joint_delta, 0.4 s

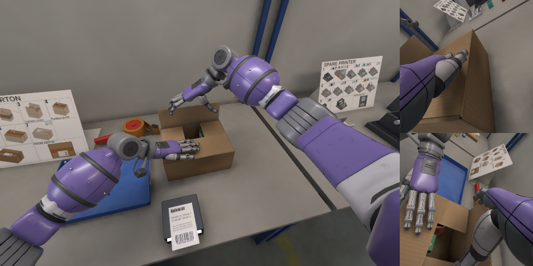R joints 74 26 -47 62 84 -81 -54, 563 -114 225, 0 0 -100, 21 98 0, 96, tips 15 -37 107, 21 130 107, 4 130 108, -13 131 104. L joints 47 26 -52 93 63 -57 -27, 444 -15 97, 5 -12 -99, -34 93 -13, 31, tips 55 -104 75, 27 -143 97, 5 -156 99, -20 -145 97. Torso joints 527. Base. Head -14 45. Camera 96 -20 605, 68 -17 -71, -25 -97 0

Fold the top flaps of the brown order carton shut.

R498506502506496506516500t500500500i500500500m500500500r500500500 L503497496494495492505499i499501501m499503504r503503504 B500500500
